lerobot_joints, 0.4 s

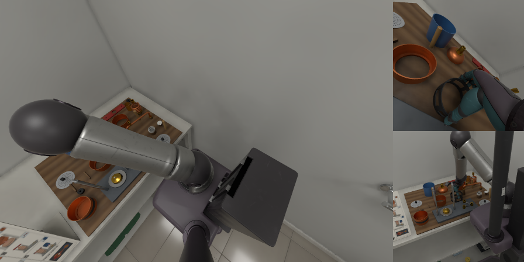R joints -34 45 -27 114 -24 -12 45, 542 81 825, -1 -5 -100, 100 0 -1, 95, tips 15 -10 124, 21 100 126, 4 100 125, -13 95 122, -27 94 107. Torso joints 676. Base. Camera -18 100 1546, 30 -42 -86, -81 -58 0
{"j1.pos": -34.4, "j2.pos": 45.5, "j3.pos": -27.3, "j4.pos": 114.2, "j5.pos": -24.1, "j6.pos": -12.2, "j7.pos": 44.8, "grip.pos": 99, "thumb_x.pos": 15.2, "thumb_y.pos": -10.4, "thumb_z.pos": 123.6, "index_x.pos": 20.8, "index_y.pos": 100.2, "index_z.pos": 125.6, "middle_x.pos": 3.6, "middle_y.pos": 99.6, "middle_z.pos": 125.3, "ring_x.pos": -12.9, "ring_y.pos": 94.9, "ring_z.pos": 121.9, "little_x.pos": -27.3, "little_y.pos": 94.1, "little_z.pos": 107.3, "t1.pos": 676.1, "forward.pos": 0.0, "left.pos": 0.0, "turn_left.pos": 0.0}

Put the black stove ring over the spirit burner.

{"j1.pos": -26.9, "j2.pos": 27.9, "j3.pos": -18.3, "j4.pos": 114.8, "j5.pos": -29.8, "j6.pos": 3.2, "j7.pos": 41.6, "grip.pos": 84, "thumb_x.pos": 15.4, "thumb_y.pos": 21.9, "thumb_z.pos": 127.9, "index_x.pos": 20.1, "index_y.pos": 83.4, "index_z.pos": 128.2, "middle_x.pos": 3.9, "middle_y.pos": 86.8, "middle_z.pos": 125.2, "ring_x.pos": -12.6, "ring_y.pos": 91.8, "ring_z.pos": 122.2, "little_x.pos": -27.2, "little_y.pos": 94.2, "little_z.pos": 107.7, "t1.pos": 676.3, "forward.pos": 0.0, "left.pos": 0.0, "turn_left.pos": 0.0}
